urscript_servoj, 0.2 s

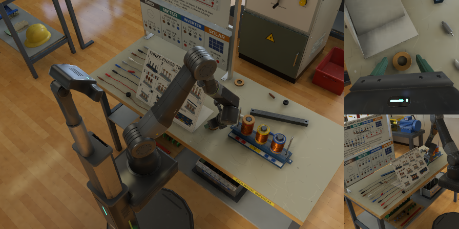R joints 23 50 94 46 49 51, 480 -99 30, 18 52 -84, 94 -33 0, 80. Torso joints 528. Base. Camera -432 -712 1437, 45 45 -77, 66 -75 -5
servoj([0.4096, 0.8658, 1.6406, 0.8066, 0.8599, 0.8870])
rq_move(71)
set_torso([0.528])
set_base([0.000, 0.000, 0.0000])

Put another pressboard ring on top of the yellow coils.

servoj([0.4086, 0.8911, 1.6386, 0.8224, 0.8419, 0.8637])
set_base([0.000, 0.000, 0.0001])
